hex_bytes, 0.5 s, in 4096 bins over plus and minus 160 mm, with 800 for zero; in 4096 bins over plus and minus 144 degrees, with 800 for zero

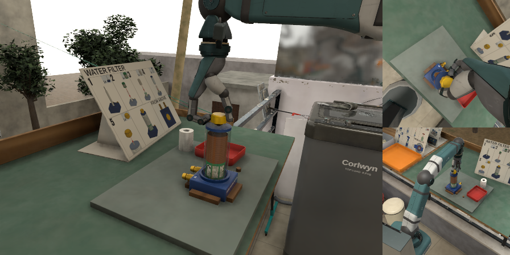R 76 161 535, 56 80 -22, -74 60 29, 25, tips 14 34 124, 23 73 95, 4 76 100. Base. Camera 351, 1 32 95, 100 -4 0

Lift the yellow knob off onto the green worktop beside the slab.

79082F7DD7FC5FD555E3F800800800800800800800800800800800800
